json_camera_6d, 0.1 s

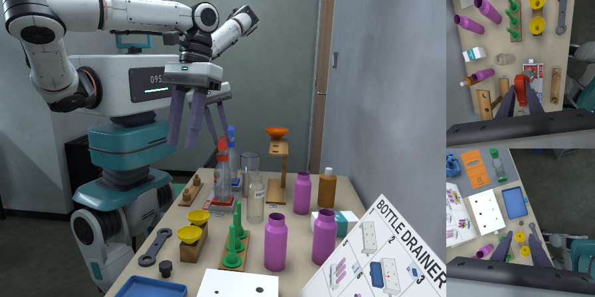R -89 -14 675, -16 98 7, -78 -17 60, 44. L -3 -28 982, 27 93 26, -96 24 13, 27. Base. Camera 483, -1 -96 -28
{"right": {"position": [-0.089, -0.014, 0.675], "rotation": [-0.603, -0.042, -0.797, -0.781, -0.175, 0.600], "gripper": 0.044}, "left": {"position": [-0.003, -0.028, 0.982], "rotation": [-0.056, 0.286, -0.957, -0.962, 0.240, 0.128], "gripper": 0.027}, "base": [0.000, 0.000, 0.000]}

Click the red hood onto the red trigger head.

{"right": {"position": [-0.089, -0.014, 0.675], "rotation": [-0.602, -0.042, -0.798, -0.782, -0.173, 0.599], "gripper": 0.044}, "left": {"position": [-0.004, -0.028, 0.983], "rotation": [-0.057, 0.286, -0.957, -0.963, 0.236, 0.128], "gripper": 0.017}, "base": [0.000, 0.000, 0.000]}
